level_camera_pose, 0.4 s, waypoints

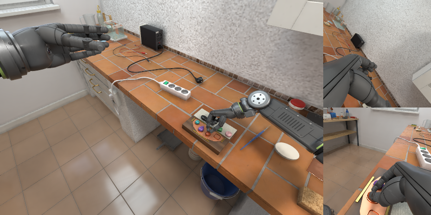R 197 481 352, -38 82 -43, -76 -1 65, 0, tips 13 33 104, 14 44 104, 6 37 62, -8 34 55, -18 33 49. L -106 93 264, 97 11 21, 23 -11 -97, 81, tips 13 10 103, 18 -89 104, 3 -89 105, -11 -90 102, -24 -88 86. Base. Camera 543, 0 71 71, 100 0 0
R549620338462582457424499565000t500500500i500500500m500500500r500500500l500500500 L474523316597511521523489403081t500500500i500500500m500500500r500500500l500500500 B500500500

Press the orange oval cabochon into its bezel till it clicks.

R549623338t500506498i501493498m500500497r500500497l500500498
